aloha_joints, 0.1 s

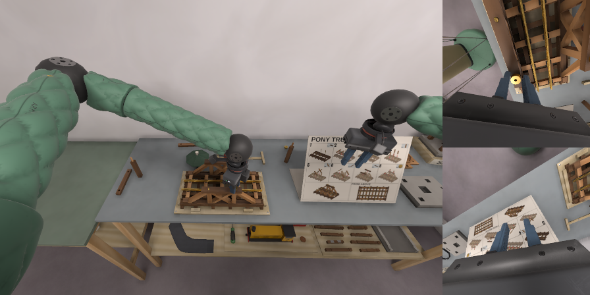R joints 113 82 -115 131 90 -85 64, 545 -427 1164, 0 0 -100, 25 97 0, 32. L joints 95 23 -113 124 81 -70 -17, 531 -44 1028, 0 0 -100, 88 -48 0, 26. Torso joints 838. Base. Head 1 43. Camera 146 -3 1602, 73 2 -69, 3 -100 0
[1.654, 0.408, -1.972, 2.172, 1.410, -1.223, -0.294, 0.23, 1.968, 1.427, -2.016, 2.294, 1.565, -1.492, 1.109, 0.29, 0.838, 0.000, 0.000, 0.000, 0.025, 0.750]

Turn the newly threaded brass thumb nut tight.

[1.629, 0.417, -1.944, 2.173, 1.403, -1.253, 0.190, 0.23, 1.952, 1.429, -1.996, 2.294, 1.567, -1.497, 1.108, 0.29, 0.835, 0.000, 0.000, 0.000, 0.023, 0.749]
